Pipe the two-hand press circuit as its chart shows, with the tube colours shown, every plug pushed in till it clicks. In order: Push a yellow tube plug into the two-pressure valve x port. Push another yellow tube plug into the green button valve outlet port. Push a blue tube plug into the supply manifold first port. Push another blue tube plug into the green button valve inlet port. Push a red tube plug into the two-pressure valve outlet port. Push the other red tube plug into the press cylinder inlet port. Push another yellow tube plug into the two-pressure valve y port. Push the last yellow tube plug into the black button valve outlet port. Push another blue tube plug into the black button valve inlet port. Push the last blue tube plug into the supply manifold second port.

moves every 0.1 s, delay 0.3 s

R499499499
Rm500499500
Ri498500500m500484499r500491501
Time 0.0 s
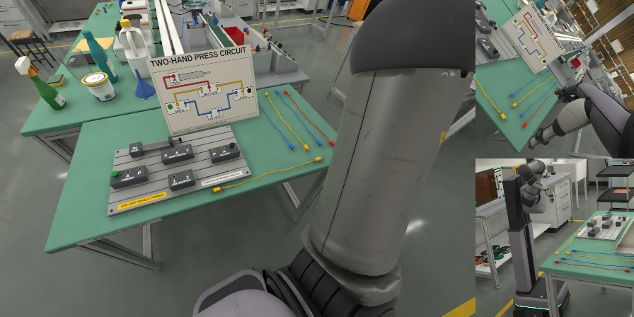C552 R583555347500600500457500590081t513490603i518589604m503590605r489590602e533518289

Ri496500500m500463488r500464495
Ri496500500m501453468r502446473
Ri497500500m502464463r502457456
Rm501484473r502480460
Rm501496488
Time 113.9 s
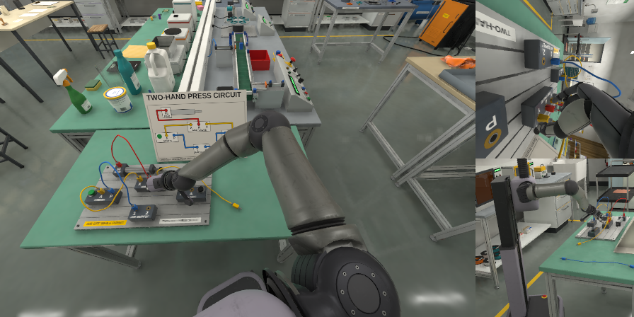C552 R425649331475580555406494466028t512511604i513568605m505536562r492534555e515565318

R540498481483491486500
R542499482483491485500
R544500483484490485500
R546501484485490485500
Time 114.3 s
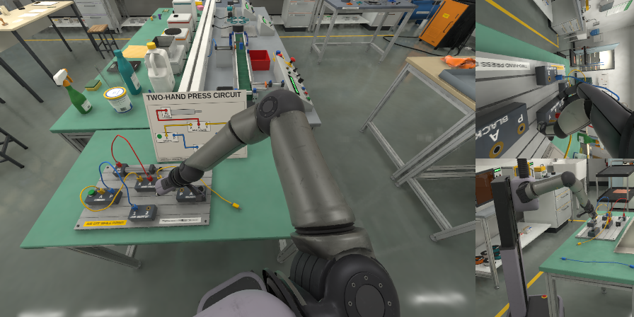C552 R438648323482592536410500457028t512511604i513568605m505536562r492534555e518553315

R547503487485490485500
R548504489485490485500e498489495
R547505492484489485500
R545505494484489485500
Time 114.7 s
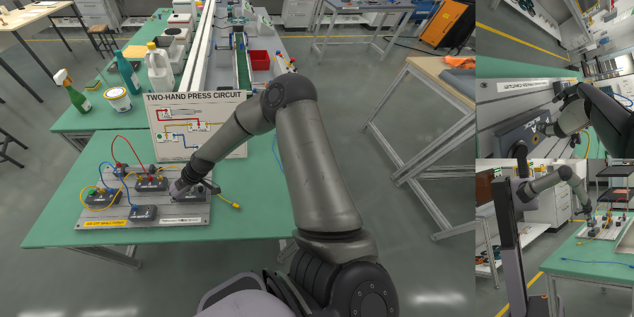C552 R453649317496598517416505446028t512511604i513568605m505536562r492534555e519546312

R542506497484489485500
R539507499484490486500
R534507502484490486500
R528507505485490486500
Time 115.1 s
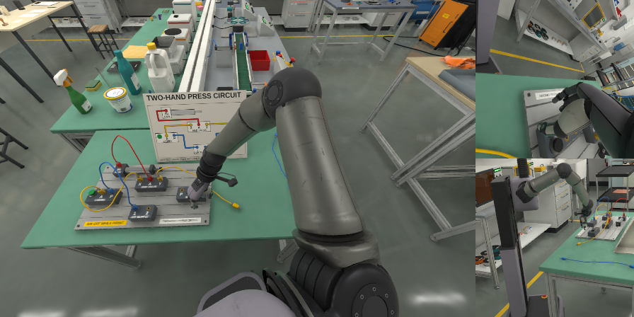C552 R470651314511599499424508435028t512511604i513568605m505536562r492534555e518546312

R522506507485490485500
R518507509485491485500
R512507511485491485500
R508508512485491484500
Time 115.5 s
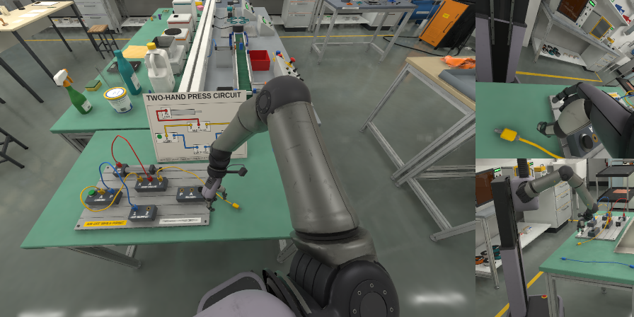C552 R482653314528594483434506425028t512511604i513568605m505536562r492534555e514552314

R503508513486491484500
R499510513487492484500
R497512511489494486500
R497513507492496489500
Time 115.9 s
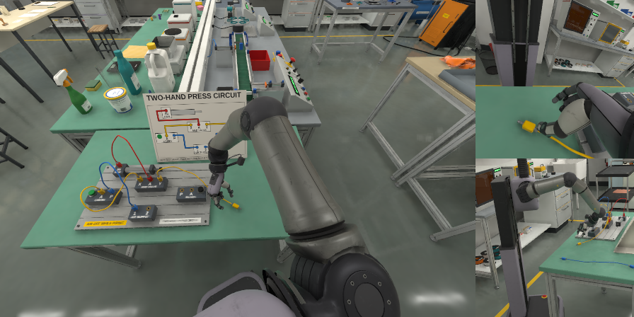C552 R487655318547583470443502418028t512511604i513568605m505536562r492534555e506566315

R498509503
hold
hold
hold
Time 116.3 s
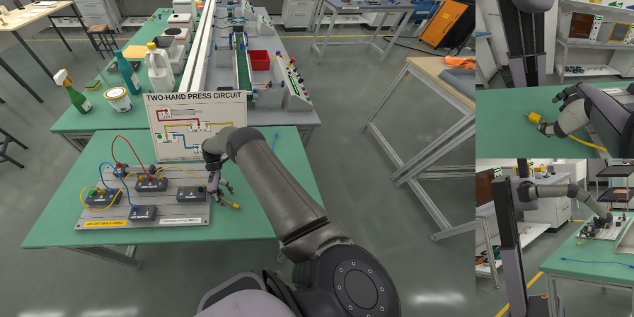C552 R487659322561570464449500414028t512511604i513568605m505536562r492534555e501583313

hold
R507506496t501505500i500495500
R513513492
R517518490
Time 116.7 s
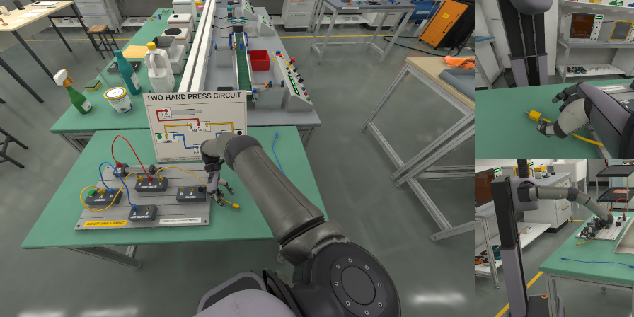C552 R487660322562570464450500414028t512511604i513568605m505536562r492534555e500583313

R515517491t500504500i500496500
R510513493
R505508496t500503500i500496500
Rt500503500
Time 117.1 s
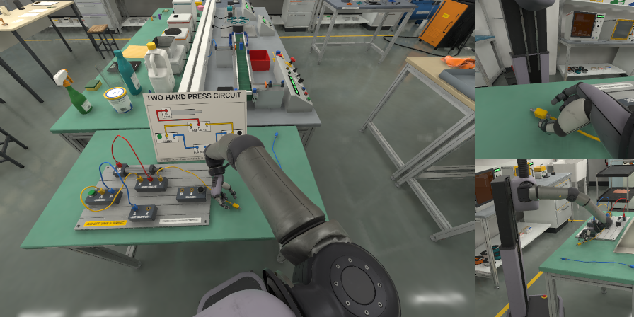C552 R492665320562570464450500414021t513516604i513563605m505536562r492534555e502584314

R501501498t500503500i500497500
Rt500503500i500497500
Rt500504500
Rt499504500i499497500
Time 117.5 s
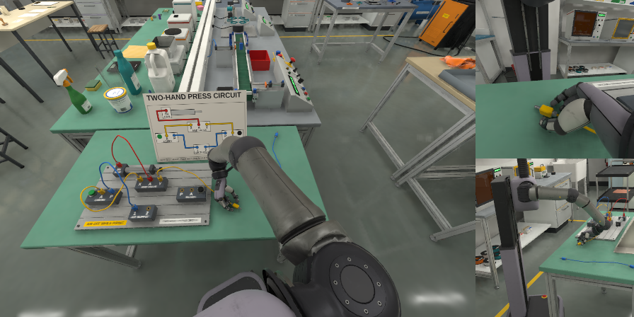C552 R493667319562570464450500414015t513520604i513559605m505536562r492534555e503585314

Rt499504500i500497500
Rt499504500i500497500
Rt499504500i500496500
Rt499504500
